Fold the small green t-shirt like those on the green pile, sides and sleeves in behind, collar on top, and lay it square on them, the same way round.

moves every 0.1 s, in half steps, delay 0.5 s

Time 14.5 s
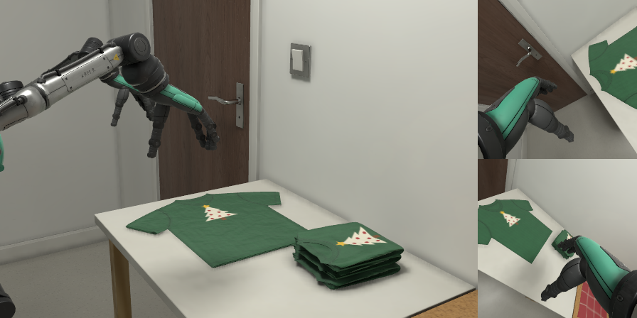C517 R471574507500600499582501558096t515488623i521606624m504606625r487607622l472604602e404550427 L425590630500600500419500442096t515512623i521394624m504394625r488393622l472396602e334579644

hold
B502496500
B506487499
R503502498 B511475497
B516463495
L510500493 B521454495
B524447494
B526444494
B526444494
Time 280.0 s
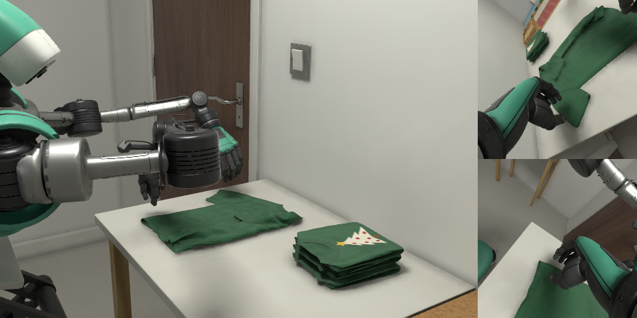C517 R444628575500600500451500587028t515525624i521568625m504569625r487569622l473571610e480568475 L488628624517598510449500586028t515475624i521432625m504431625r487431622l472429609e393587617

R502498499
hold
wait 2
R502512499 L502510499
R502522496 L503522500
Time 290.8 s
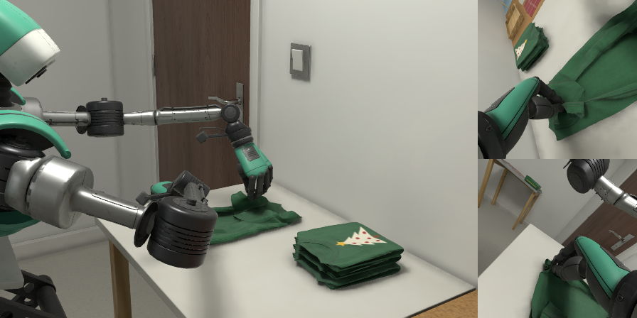C517 R450638566481591536456459580000t512541625i521552626m503551626r487547621l472549610e478591448 L508631591507596526447481583000t516456625i523447627m508452626r487453622l472451610e413582599

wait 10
Li495524489
hold
hold
R498500504 L504502495
R496500505503500500500 L506504491
R496500505504500502500 L506506488
R496500505 L506506488
R496500505501500502500e502498506 L506504488
R496502505503500500500 L505504489
R498502504 L504504492
R498500504501500502500 L504506492
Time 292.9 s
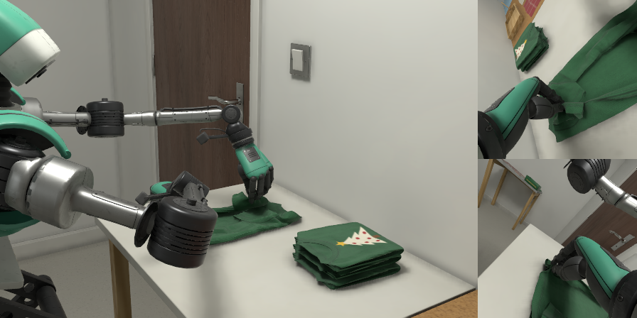C517 R450638567480591537456458579000t512541625i521552626m503551626r487547621l472549610e478592449 L509631590507596526447481583000t516456625i523446627m508452625r487453622l472451610e414582597

R498500504501500502500 L504504492
R498502504 L504504492
R498502504 L503504493
R497500502503500500500 L503504493
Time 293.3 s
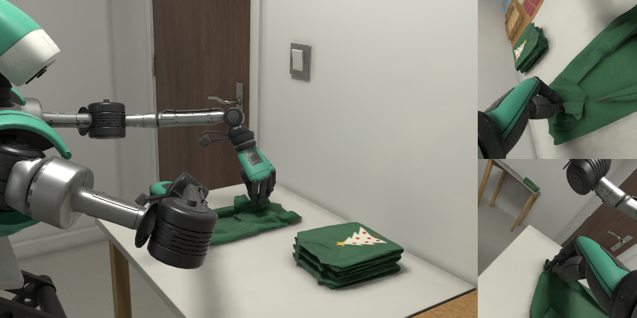C517 R449638568479590538456456579000t512541625i521552626m503551626r487547621l472549610e478592450 L511633588506596526447481583000t516456625i523446627m508452625r487453622l472451610e415583595

R497500502 L503504493
R497502502 L503506493
L502504496
R498502501 L500504497
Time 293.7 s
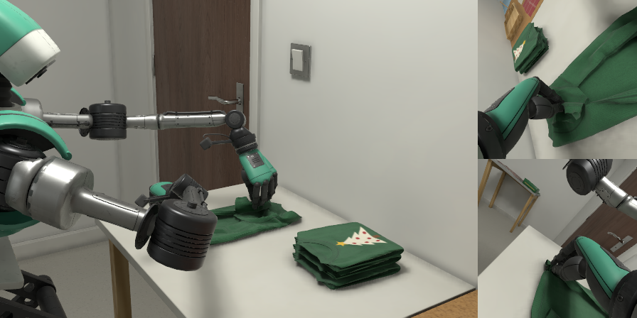C517 R449639569479590539456456578000t512541625i521552626m503551626r487547621l472549610e478593450 L512634586506596526447481583000t516456625i523446627m508452625r487453622l472451610e416583594

R498502501
hold
hold
hold
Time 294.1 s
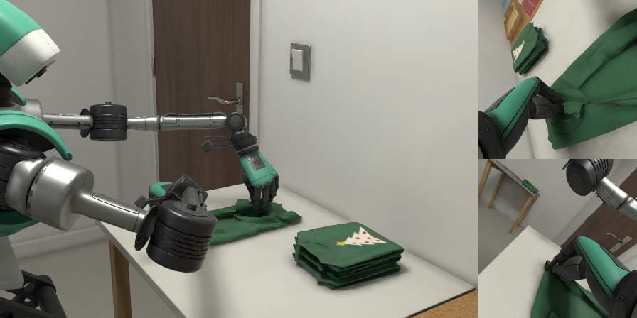C517 R448639569478589540456455578000t512541625i521552626m503551626r487547621l472549610e478594451 L512635585507596526447481583000t516456625i523446627m508452625r487453622l472451610e416584593

hold
hold
hold
hold
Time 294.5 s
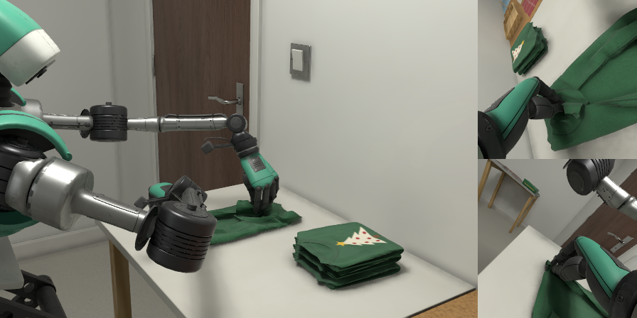C517 R448639570478589540456455578000t512541625i521552626m503551626r487547621l472549610e478594451 L512635585507596526447481583000t516456625i523446627m508452625r487453622l472451610e416584593

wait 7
R497498500 Lt503466481
Rt506528486i499484493m502494496r500503501l500503500 Lt502473486i496518492m497506496r500497500l499497500
Rt504509495i500499498m501504498r500511501l499511501 Lt500494496i498504498m497496499r500490500l498490501
R502500499t503491500i501511501m501511500r500514500l499519501 Lt498514500i497491499m498486500r500487500l500485500
Rt503486500i500510499m501512500l500514500 Lt500518501i495487499r500486500
Rt503483501i500513499m501511500r500508500l501507499 Lt501523502i497486499m500490501r500490500
Rt501491500i500507499m500505500r500506500l501503499 Lt500511501i498493500m500492501l501495499
Rt500498500i500503500 Lt500504500i499499500
Rm500499500 Lt500499500l500497500
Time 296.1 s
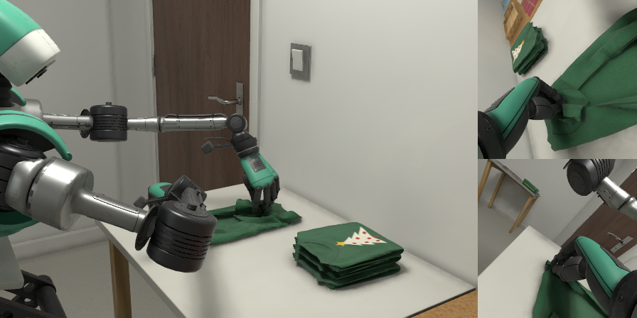C517 R448639570479589540456455578005t514539623i521558626m504559625r487559622l471563611e478594451 L512635585507596526447481583000t515458623i523442626m504446624r487442622l472439610e416584593

Rm500499500
hold
R499498498
hold
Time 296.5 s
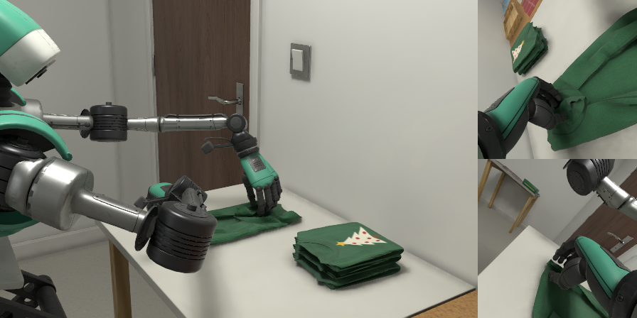C517 R448639570478589540456455578025t516527624i521567625m504566625r487565622l472567609e478594451 L512635585507596526447481583024t515474624i521433625m504436625r487435622l473433609e416584593

hold
R502500499
R502498499 L500498500
R500496500497500500500 L500496500
R498490501496500498500 L500492500499500498500
R498486501494500495500 L498488501496500498500
R497484502491500494500 L497486502496500498500
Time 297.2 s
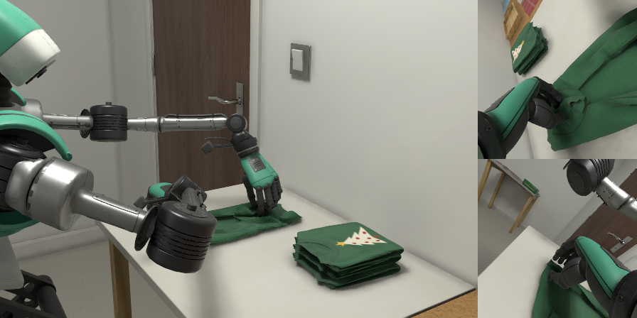C517 R448639569478589540456455578023t515528624i521566625m504565625r487566621l472568609e478594450 L512635585507596526447481583022t515472624i521435625m504435626r487435622l472432609e416584593

R497486502489500495500 L497486502496502498500
R498484504492500496500 L496486505496502498500
R498484504491500494500 L496484508496502498500
R496482508488500494500e508462524 L493482510493500497500
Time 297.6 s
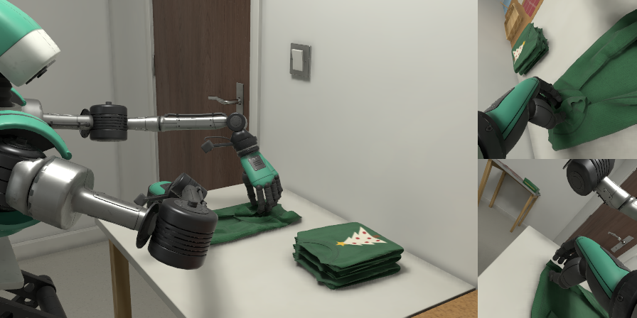C517 R448637569481591536455459579023t515528624i521566625m504565625r487566621l472568609e479591451 L512634585508597525447483583022t515472624i521435625m504435626r487435622l472432609e416584593

R495480511488500494500e507460527 L491480514493500497500
R497482512490500493500 L488484518494502499500
R497486512490500493500 L487486517494502499500
R497486512489500495500 L487488517494500499500
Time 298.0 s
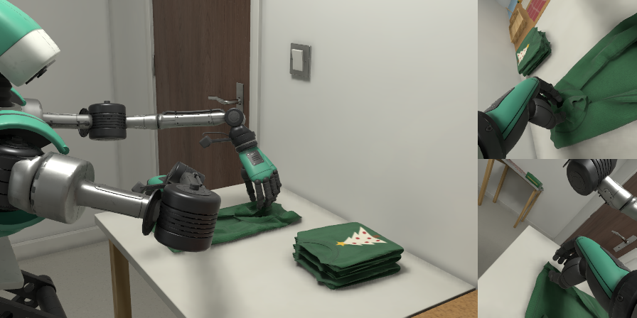C517 R448635570483594531454465582023t515528624i521566625m504565625r487566621l472568609e480586455 L512631586509597522448485584022t515472624i521435625m504435626r487435622l472432609e415583596

R495488511489500495500 L487492519494500499500
R494490512491500494500 L487492519
R495490514494500495500 L485492521496500501500
R493492515492500496500 L485494521e487494517
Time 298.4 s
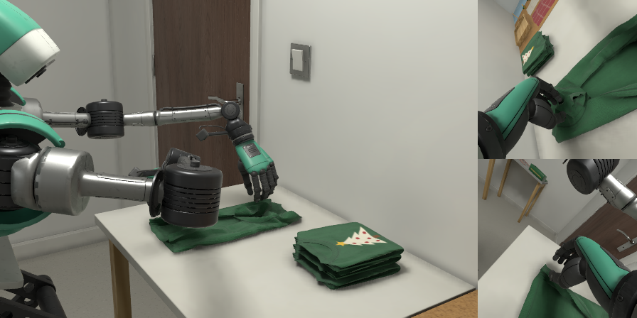C517 R447631572489597522453475585023t515528624i521566625m504565625r487566621l472568609e482578460 L509627589511598517449491585022t515472624i521435625m504435626r487435622l472432609e412583599

R495492516492500496500 L484498522497502500500
R495494511 L489498515
L495500506498500501500
hold
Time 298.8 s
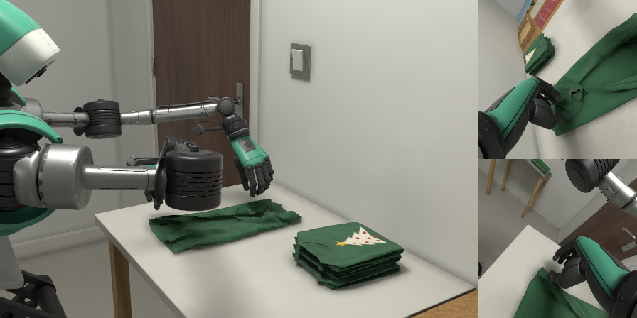C517 R446629574492598516452482586023t515528624i521566625m504565625r487566621l472568609e482574466 L507626593511598514449493585022t515472624i521435625m504435626r487435622l472432609e410584602

hold
hold
R504490492500506500500t500498500i500502500m500503500r500503500l500503500 L492506503t500498500i500501500m500502500r500503500l500502500
R510480483500512500500t500493500i500507500m500507500r500507500l500507500 L486514505498500501500t500495500i500505500m500506500r500506500l500505500
